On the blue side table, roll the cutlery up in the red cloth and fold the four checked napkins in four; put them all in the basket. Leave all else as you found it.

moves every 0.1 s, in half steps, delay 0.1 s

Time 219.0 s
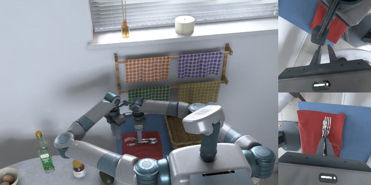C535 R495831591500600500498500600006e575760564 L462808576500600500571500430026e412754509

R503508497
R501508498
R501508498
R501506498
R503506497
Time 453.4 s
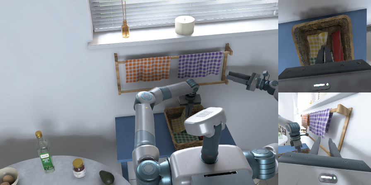C535 R632753645414496550550500586035e712771530 L570815626498598517600500510005e503738564

L459442493500500500500
L456442491
L452442492
L448440491
L444440492
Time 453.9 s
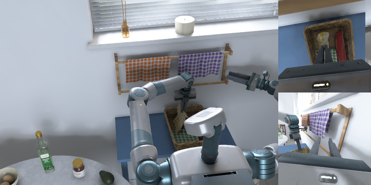C535 R632753645414496550550500586035e712771530 L562803625499598518600500510005e495730562

L439440490
L435444491
L433452489e452472482
L431464490
L429478490
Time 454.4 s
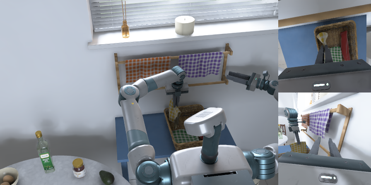C535 R632753645414496550550500586035e712771530 L548791624499598518600500510005e482722557

L429490490
L427496491
L425504489
L423508490
L435512491
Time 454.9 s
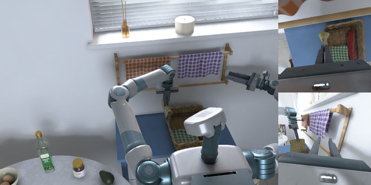C535 R632753645414496550550500586035e712771530 L535789622499598518600500510005e471722554

L450510493e468506488
L474506495
hold
hold
hold
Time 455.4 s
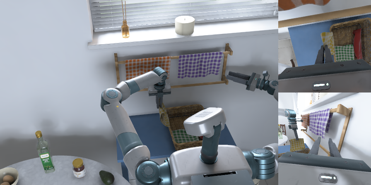C535 R632753645414496550550500586035e712771530 L526791621499598517600500510005e464723551

hold
hold
L481504497501500502500
L465512495501500504500
L459524494500500506500
L470532496498500509500
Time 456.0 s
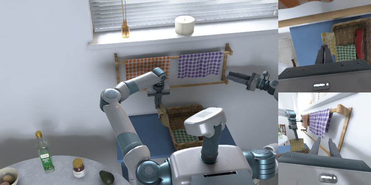C535 R632753645414496550550500586035e712771530 L522793621497598518600502510005e461724550

L498540501499500513500
L528546505500500515500
L551548505498500515500
L560546507498500515500
L559540505499500513500e584516533
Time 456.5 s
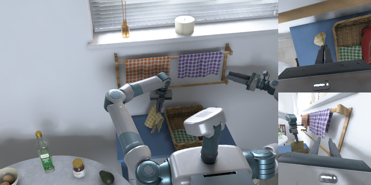C535 R632753645414496550550500586035e712771530 L526802622488598516599510509005e468727554

L557536503499500513500e582512528
L552530502499500513500
L552526502499500513500
L551526503501500512500
L551526505501500512500
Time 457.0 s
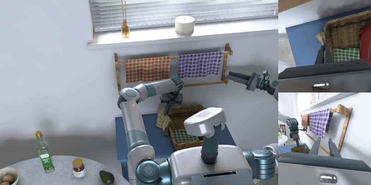C535 R632753645414496550550500586035e712771530 L538809623479597515597520509005e484729560

L551526503501500510500
L548526502501500510500
L548526502500500508500
L546526502500500508500
L546526502500500508500
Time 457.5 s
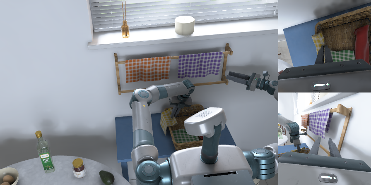C535 R632753645414496550550500586035e712771530 L549816624471594515595528510005e502735563

L544526503500500506500
L544524503500500506500e573526501
L542526503499500504500e570526500
L542526501499500504500
L540526502501500504500
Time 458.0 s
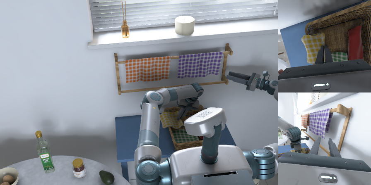C535 R632753645414496550550500586035e712771530 L558821625466593514594532509005e514739564

L538526502
L538528502
L537528500
L535526501
L535524501
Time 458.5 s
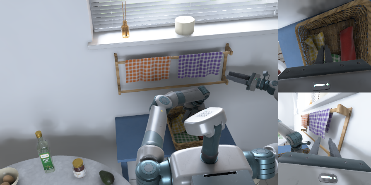C535 R632753645414496550550500586035e712771530 L567828626465593514594534510005e527746563

L534520501
L532516502
L529512500
L523508500
L516502500
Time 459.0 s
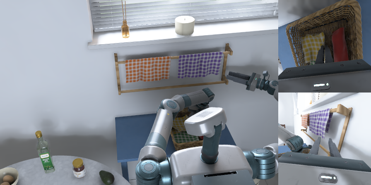C535 R632753645414496550550500586035e712771530 L574832627465593514594534510005e534750561

L508500498
L503500497500502500500
hold
hold
hold
L497496497500498500505
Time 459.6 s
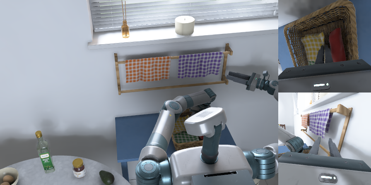C535 R632753645414496550550500586035e712771530 L575832627465593514594534509005e537752560

L497494497499498498513
L497490495501498496500
L498486494
L503480495502500493500
L511474495504502491504
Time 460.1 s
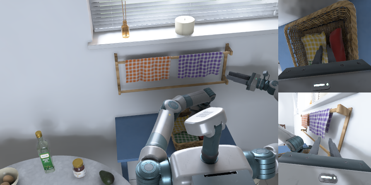C535 R632753645414496550550500586035e712771530 L575831627467593514594532510018e535750561

L512464497503502489500
L509458495503502489503e480470503
L502452493504500484500e462458506
L493444489505500482500e441456510
L483436484504500478500e418452510
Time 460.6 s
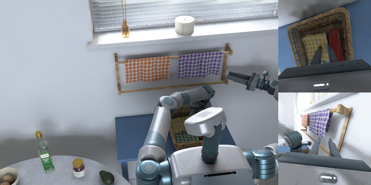C535 R632753645414496550550500586035e712771530 L578823626475595517597524510025e527742562

L478432479504502478504e411454508
L473436478503508481500e409456502
L470440475504514482500
L466444474505522486500
L459448472505528488500
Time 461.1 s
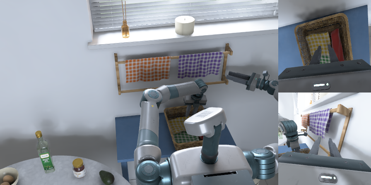C535 R632753645414496550550500586035e712771530 L573811623489597521599510505029e506732563

L452450467506530490500
L445452465506532492504
L440454462506532492500
L435454459506532492504e391478471
L428458457506532492500e387482466
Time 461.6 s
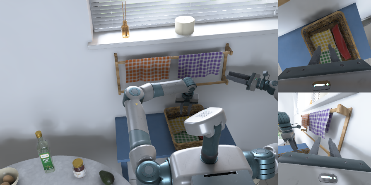C535 R632753645414496550550500586035e712771530 L564801617500596527599504485033e488727560

L428462457504530493500e391490463
L448474468503522495500e424498473
Le463502485
L492496492
hold
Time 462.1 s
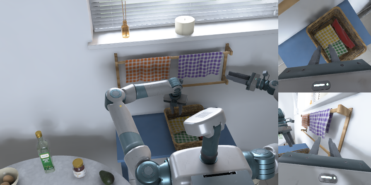C535 R631753645414496550550500586035e712771530 L552795610510595530594500467034e468724554

hold
hold
L491488498505504497500
L485474500512508492500
L477456500522512488500
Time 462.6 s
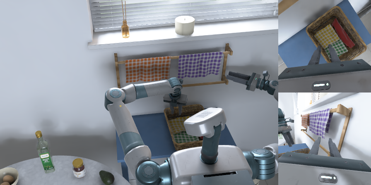C535 R632753645414496550550500586035e712771530 L551794610511595530594500466034e466724552

L473444499527516484500
L473438501531518483500
L474438505531520483500
L477438508531520483500e429510459
L480440512531520483500e433514460
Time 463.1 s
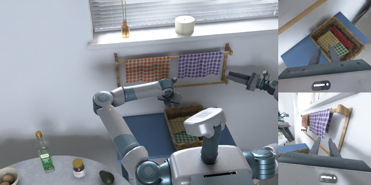C535 R631753645414496550550500586035e712771530 L547784610524586545590498456034e453724546

L485442512533520483500e438518461
L487444514533520483497
L490444515532518481500
L493446519532514479500
L496448524533510477500
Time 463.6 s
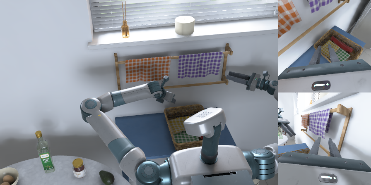C535 R632753645414496550550500586035e712771530 L544772614541571558582499443031e440728537

L500448529533508475500
L502450537533506475500
L503450543533504475500
L505454548533504475500
L508454552533504475500
